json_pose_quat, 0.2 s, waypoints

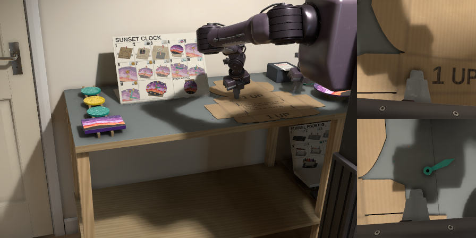R 626 -212 15, 34 5 -94, 0 -100 -5, 0. L 624 89 18, 35 -23 -91, 0 -97 24, 0. Base. Camera -997 885 695, 87 -28 -41, -30 -95 2
{"right": {"position": [0.626, -0.212, 0.015], "rotation": [0.027, -0.985, 0.002, -0.173], "gripper": 0.000}, "left": {"position": [0.624, 0.089, 0.018], "rotation": [0.119, 0.977, 0.022, 0.176], "gripper": 0.000}, "base": [0.000, 0.000, 0.000]}

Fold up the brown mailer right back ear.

{"right": {"position": [0.624, -0.195, 0.010], "gripper": 0.001}, "left": {"position": [0.622, 0.088, 0.011], "rotation": [0.118, 0.978, 0.022, 0.173]}}
